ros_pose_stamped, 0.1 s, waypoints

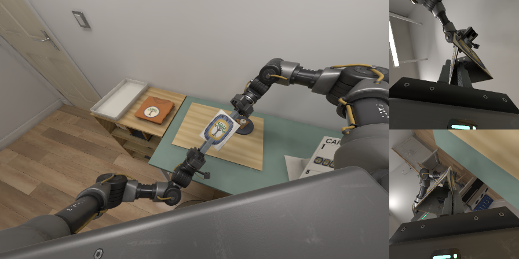R 449 -241 227, -42 74 -52, -16 -62 -77, 1. L 387 -141 211, 45 -71 55, 72 -8 -69, 18. Base. Camera 121 -16 687, 57 -12 -81, -21 -98 0
right_pose: {position: {x: 0.4486, y: -0.2412, z: 0.2267}, orientation: {x: -0.871, y: -0.026, z: 0.231, w: 0.433}}
right_gripper: {position: 0.0010}
left_pose: {position: {x: 0.3873, y: -0.1414, z: 0.2113}, orientation: {x: 0.007, y: 0.475, z: -0.737, w: 0.482}}
left_gripper: {position: 0.0176}
base: {forward: 0.0000, left: 0.0000, turn_left: 0.000}

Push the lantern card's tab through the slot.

right_pose: {position: {x: 0.4497, y: -0.2455, z: 0.2287}, orientation: {x: -0.870, y: -0.030, z: 0.233, w: 0.434}}
right_gripper: {position: 0.0004}
left_pose: {position: {x: 0.3835, y: -0.1355, z: 0.2063}, orientation: {x: 0.007, y: 0.477, z: -0.736, w: 0.481}}
